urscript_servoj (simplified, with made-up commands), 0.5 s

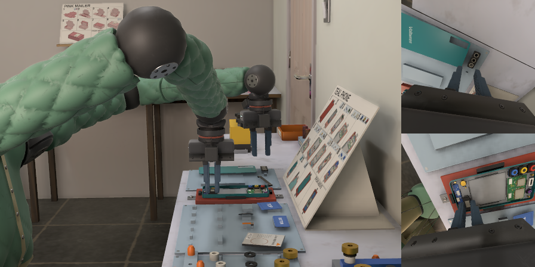R joints 118 -7 -107 97 -63 68 -7, 551 334 855, 0 0 -100, 98 20 0, 13. L joints 128 83 -119 108 98 -94 -43, 639 605 889, 2 -4 -100, 92 38 0, 28. Torso joints 448. Camera 856 -1072 1269, -23 96 -19, 97 23 -3
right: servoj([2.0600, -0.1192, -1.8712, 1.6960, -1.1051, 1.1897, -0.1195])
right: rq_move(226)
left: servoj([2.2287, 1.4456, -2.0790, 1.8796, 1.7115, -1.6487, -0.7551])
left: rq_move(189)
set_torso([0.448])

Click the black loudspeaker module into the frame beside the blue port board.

right: servoj([2.0446, -0.1237, -1.8858, 1.6997, -1.1223, 1.1718, -0.1123])
right: rq_move(238)
left: servoj([2.2274, 1.4444, -2.0798, 1.8770, 1.7121, -1.6475, -0.7566])
